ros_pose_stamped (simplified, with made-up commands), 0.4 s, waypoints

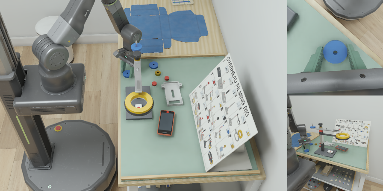R 374 141 25, -14 -14 -98, -71 71 0, 47. Base. Camera 411 -1125 1285, 2 66 -75, 100 -4 -1
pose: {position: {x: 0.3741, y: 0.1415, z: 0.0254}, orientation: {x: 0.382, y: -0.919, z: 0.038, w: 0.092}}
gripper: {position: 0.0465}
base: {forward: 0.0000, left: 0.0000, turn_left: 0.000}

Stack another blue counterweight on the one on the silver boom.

pose: {position: {x: 0.4536, y: 0.1584, z: 0.1430}, orientation: {x: 0.382, y: -0.919, z: 0.037, w: 0.093}}
gripper: {position: 0.0368}
base: {forward: 0.0000, left: -0.0001, turn_left: 0.000}
